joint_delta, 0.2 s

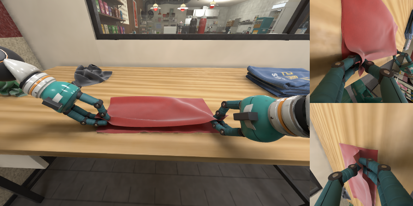R joints 32 60 -54 132 12 -69 -101, 424 -190 841, 69 13 -71, -72 5 -69, 0, tips 0 -6 145, 12 1 146, -12 3 147. L joints 44 63 -53 99 -72 50 -61, 435 159 838, 7 -70 -71, 7 -71 70, 0, tips 0 6 146, 12 -5 148, -12 -5 148. Torso joints 487. Base. Head 0 35. Camera 196 0 1061, 82 0 -57, 0 -100 0

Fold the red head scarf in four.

R492503497500487511500500t500509496i500493497m500492496 L488497506496507493482500t500490496i500509496m500510496 E500500
